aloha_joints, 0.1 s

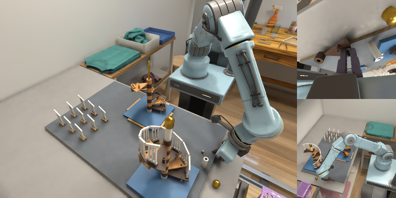R joints -24 52 23 89 -61 69 -32, 524 296 44, 6 -32 -94, 99 -13 11, 9. Torso joints 503. Base. Camera 939 285 566, -63 -45 -64, -57 82 -1
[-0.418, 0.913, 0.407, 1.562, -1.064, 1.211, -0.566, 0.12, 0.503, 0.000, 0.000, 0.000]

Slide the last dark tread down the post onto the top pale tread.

[-0.341, 0.822, 0.431, 1.634, -1.034, 1.196, -0.627, 0.00, 0.503, 0.000, 0.000, 0.000]
